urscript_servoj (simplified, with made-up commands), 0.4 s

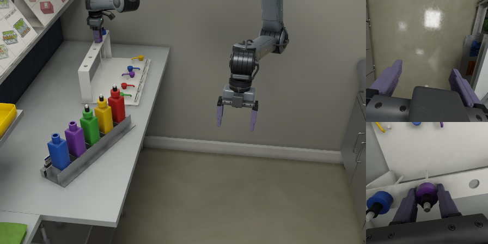R joints 4 18 104 62 33 -76 -78, -52 -701 194, 0 0 -100, 84 53 0, 39. L joints -18 3 9 124 20 -98 -2, 343 352 359, 16 7 -99, 42 -91 0, 94. Torso joints 776. Base. Camera 1325 870 1183, -64 -48 -60, -60 80 1
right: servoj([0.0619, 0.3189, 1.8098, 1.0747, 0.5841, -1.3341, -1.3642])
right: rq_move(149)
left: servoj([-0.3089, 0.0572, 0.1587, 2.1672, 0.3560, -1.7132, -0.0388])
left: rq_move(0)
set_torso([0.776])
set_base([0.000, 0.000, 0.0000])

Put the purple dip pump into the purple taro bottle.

right: servoj([0.0076, 0.2730, 1.7140, 1.2354, 0.6280, -1.4929, -1.5328])
right: rq_move(175)
set_base([0.000, 0.000, -0.0001])
